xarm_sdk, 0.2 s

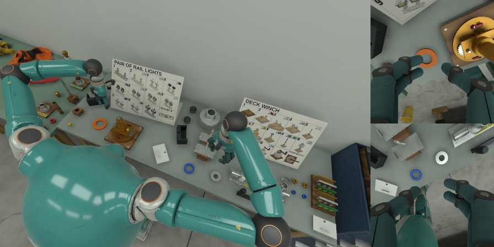R 312 -383 262, 1 0 -100, -43 -90 0, 38, tips 0 -28 146, 12 27 147, -12 26 146. L 397 251 159, -7 4 -100, -46 -89 0, 29, tips 0 24 146, 12 -23 147, -12 -22 146. Base. Camera -61 -318 954, 54 14 -83, 36 -93 9
right.set_servo_cartesian([311.5, -382.6, 261.6, -179.8, -0.4, -25.6])
right.set_gripper_position(254)
right.move_thumb(0.0, -28.1, 145.6)
right.move_index(11.5, 26.7, 146.9)
right.move_middle(-11.5, 26.4, 146.5)
left.set_servo_cartesian([396.9, 250.8, 159.5, -179.9, 4.7, -27.3])
left.set_gripper_position(196)
left.move_thumb(0.0, 23.6, 145.5)
left.move_index(11.5, -22.6, 146.8)
left.move_middle(-11.5, -22.4, 146.3)
base.move(0.0, 0.0, 0.0)

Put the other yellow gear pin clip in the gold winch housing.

right.set_servo_cartesian([311.3, -382.6, 261.4, -179.9, -0.3, -25.6])
right.set_gripper_position(256)
right.move_thumb(0.0, -28.6, 144.8)
right.move_index(11.5, 26.6, 147.0)
right.move_middle(-11.5, 26.5, 146.4)
left.set_servo_cartesian([383.4, 292.1, 140.8, -179.9, 4.7, -8.8])
left.move_thumb(0.0, 23.9, 145.3)
left.move_index(11.5, -22.7, 146.7)
left.move_middle(-11.5, -22.5, 146.2)
base.move(0.2, 0.0, 0.0)
